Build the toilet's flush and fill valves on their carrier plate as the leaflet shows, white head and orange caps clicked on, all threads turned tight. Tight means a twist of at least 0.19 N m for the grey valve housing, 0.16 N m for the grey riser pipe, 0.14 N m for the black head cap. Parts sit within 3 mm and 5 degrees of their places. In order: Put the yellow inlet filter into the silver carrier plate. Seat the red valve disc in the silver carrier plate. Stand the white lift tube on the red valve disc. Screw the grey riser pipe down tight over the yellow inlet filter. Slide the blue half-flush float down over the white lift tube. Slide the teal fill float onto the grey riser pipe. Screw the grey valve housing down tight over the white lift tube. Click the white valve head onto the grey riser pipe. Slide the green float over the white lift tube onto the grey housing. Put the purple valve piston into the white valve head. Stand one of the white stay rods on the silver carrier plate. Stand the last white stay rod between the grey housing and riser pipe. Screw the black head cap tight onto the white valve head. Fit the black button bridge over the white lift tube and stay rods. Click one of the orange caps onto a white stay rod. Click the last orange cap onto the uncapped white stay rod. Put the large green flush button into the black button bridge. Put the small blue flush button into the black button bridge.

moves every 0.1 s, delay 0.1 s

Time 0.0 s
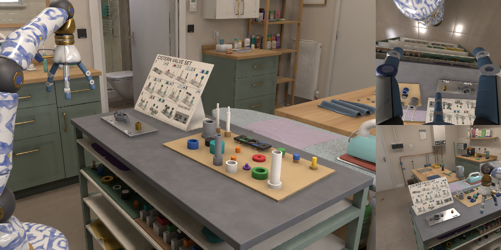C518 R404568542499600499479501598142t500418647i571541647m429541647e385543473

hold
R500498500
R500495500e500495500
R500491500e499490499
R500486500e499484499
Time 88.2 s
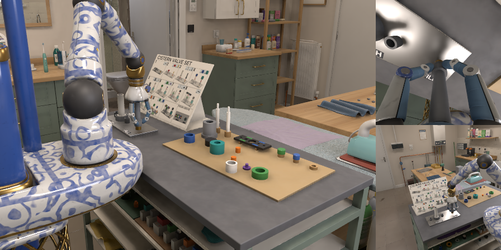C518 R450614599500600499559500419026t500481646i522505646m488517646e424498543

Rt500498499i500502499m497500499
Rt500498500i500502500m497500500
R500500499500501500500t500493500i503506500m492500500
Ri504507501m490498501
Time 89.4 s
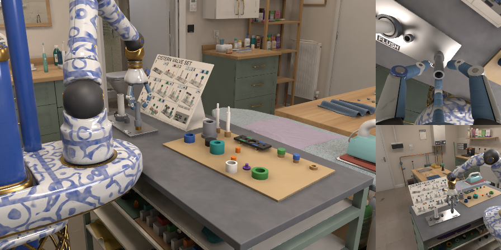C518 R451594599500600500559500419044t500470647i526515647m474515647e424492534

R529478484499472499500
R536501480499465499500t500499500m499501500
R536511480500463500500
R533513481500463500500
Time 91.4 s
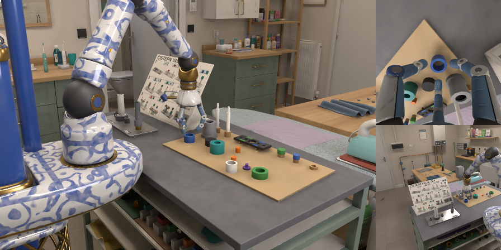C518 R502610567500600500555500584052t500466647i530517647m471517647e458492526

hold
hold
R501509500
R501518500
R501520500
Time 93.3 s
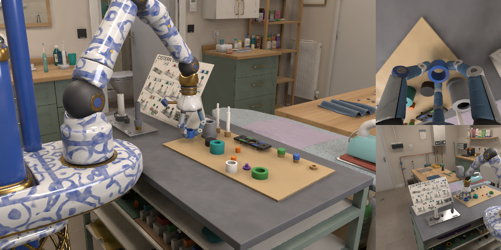C518 R502613567500600500555500584035t500475646i522513646m478513646e460494528

R479449517500491500500
R469454525499482500500
R459466533499473500500
R453479538499467500500
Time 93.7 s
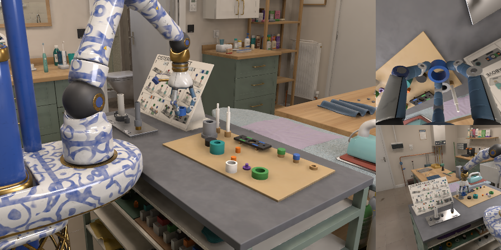C518 R493593575501600500539500592035t500475646i523513646m478513646e450487522

R452487539499464500500
R454491538500463500500
R457492535500463500500
R459492533500463500500
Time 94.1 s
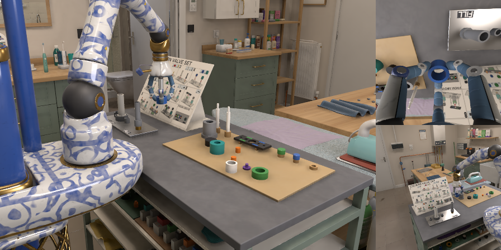C518 R474588592501600500488500599035t500475646i523513646m478513646e445487524

R459493534500463501500
R459493534500463501500
R458492534501464500500
R457492535501464500500
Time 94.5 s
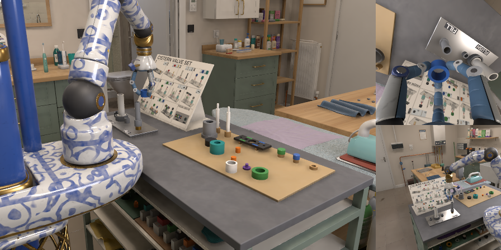C518 R457585607500600499439501579035t500475646i523513646m478513646e444491532

R454492537501464500500
R452494539500466500500
R454497537500472500500
R459502533501479500500
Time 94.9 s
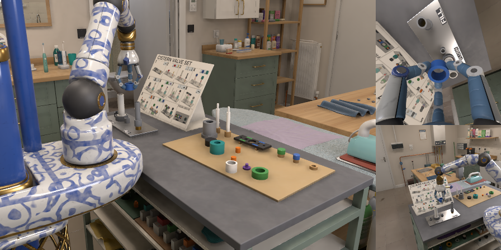C518 R438582623501600499408501539035t500475646i523513646m478513646e440499543

R472509523501488501500
R485513513
R495512505
R499508501501500500500
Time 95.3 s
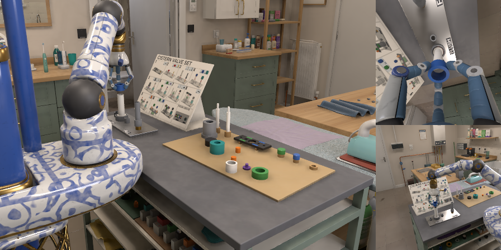C518 R428586632500600499403500524035t500475646i523513646m478513646e436508552

hold
hold
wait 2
R500500500
hold
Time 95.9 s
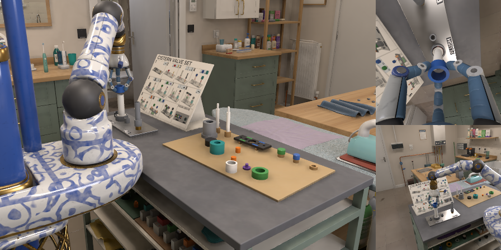C518 R428587632500600500403500524035t500475646i523513646m478513646e436509553

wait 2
R501501500
R501503500
R501505500
R501505500499500500500
R501505500
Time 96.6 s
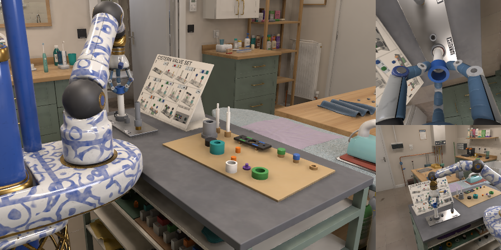C518 R428589633500600500403500524035t500475646i523513646m478513646e436509553

R500505500
R500505500
R500504500
R500504500
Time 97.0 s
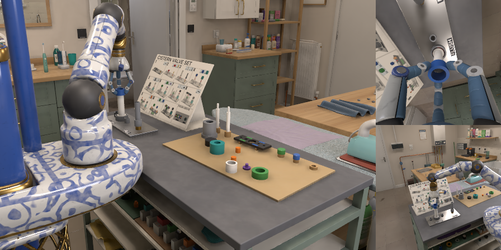C518 R428591633500600499403500524035t500475646i523513646m478513646e437510554

R500504500
R500504499
hold
hold
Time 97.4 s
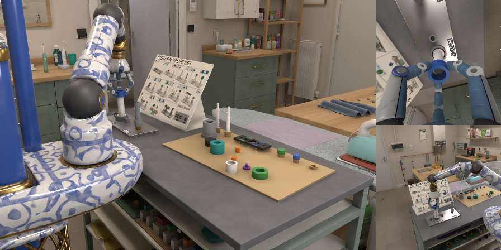C518 R428593633500600499403500524035t500475646i523513646m478513646e437511554

hold
R500508501500500501500
R500517501
R501524500
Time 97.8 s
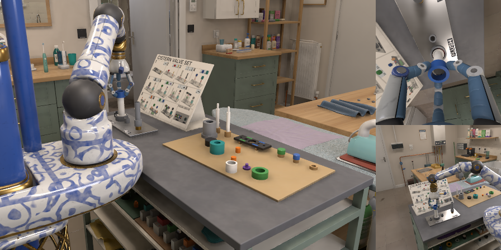C518 R428594633500600499403500524035t500475646i523513646m478513646e437511554

R501527500
R500529500e497508506
R500529500m515490493
R499524500
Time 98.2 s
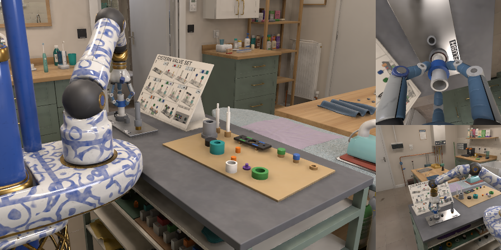C518 R428605633499600498403500524035t500475646i523513646m478513646e437514557

R500517500
R500510500
R500505500
R500502499
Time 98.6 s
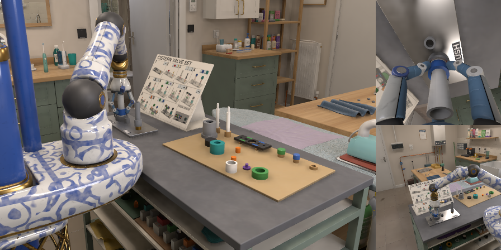C518 R428613633499600499403499524035t500475646i522513646m478512646e437517559

hold
hold
R500500500500501500500t500507498i492495497m508495497
R500500500500502500500t500501500i499500500m501500500
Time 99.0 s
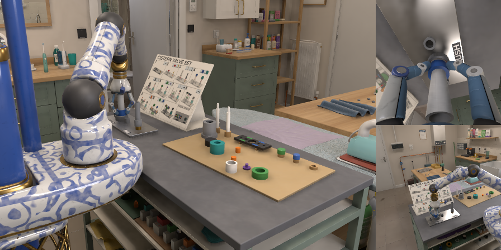C518 R428614632499600499403500524035t500475646i522513646m478512646e437517559

R500500500500502500500t500499500i501500500m499500500
R500500500500502500500t500498500i501501500m499501500
Rt500498500i502501500m498501500
Rt500497500i502501500m498501500
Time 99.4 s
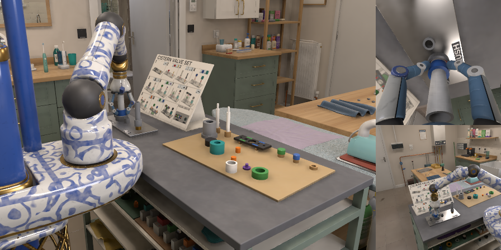C518 R428614633499600499404500527039t500473647i524514647m476513647e436517559

Rt500495500i504503500m496502500
Ri503502500
Rm497502500
hold
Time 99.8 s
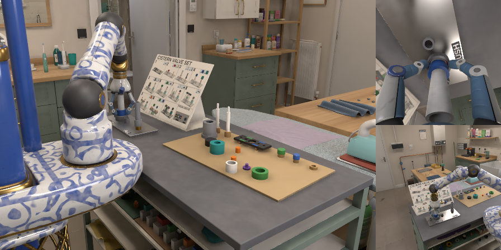C518 R428614633499600499404500527049t500467647i528516647m472516647e436517559

hold
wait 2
R500489500
R500476499
R500460499
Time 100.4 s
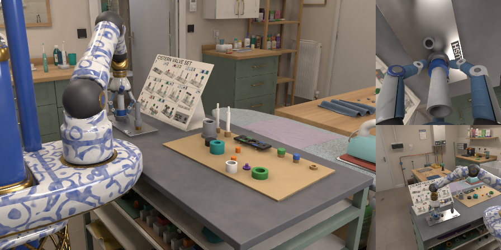C518 R428611633499600499404500527050t500467647i528516647m471516647e436517559

R501449499t500497500i502501500m498501500
R504441497t500494500i506503500m495503500
R509443491500502500500
R524462478500504500500
